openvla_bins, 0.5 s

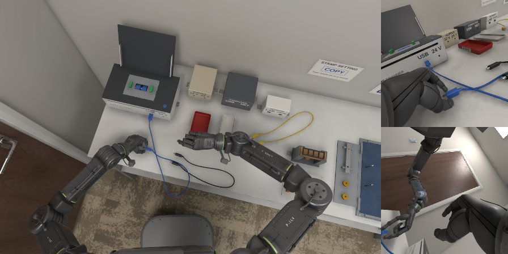R -25 50 1005, -80 -18 57, -59 10 -80, 18, tips 12 18 104, 13 61 106, 5 36 62, -8 34 56, -18 32 50. L -197 88 1173, 37 36 86, -32 91 -25, 10, tips 12 -23 105, 13 -56 105, 6 -37 62, -8 -33 56, -18 -33 50. Base. Camera 1159, 1 -31 -95

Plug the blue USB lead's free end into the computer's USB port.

128 128 128 128 128 128 58 128 128 128 128 128 128 128 128 128 128 128 128 128 128 128 128 128 129 128 128 128 4 127 123 128 128 134 128 128 128 128 128 128 128 128 128 128 128 128 128
